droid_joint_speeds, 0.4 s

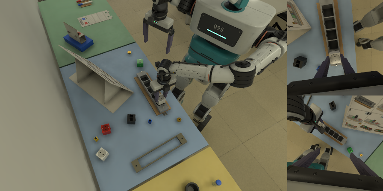R joints 130 57 -102 126 -59 95 -116, 321 -220 307, 0 0 -100, 7 -100 0, 128. L joints 97 -4 -111 75 103 -71 -36, 444 -72 89, -1 0 -100, -93 37 1, 44. Torso joints 386. Base. Camera 906 196 947, -40 -35 -85, -66 75 1

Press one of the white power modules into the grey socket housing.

[0.00, 0.00, 0.00, 0.00, 0.00, 0.00, 0.00, 0.00, -0.04, 0.00, -0.02, -0.02, -0.03, 0.02, -0.01, 0.73, 0.000, 0.000, 0.000, 0.000]
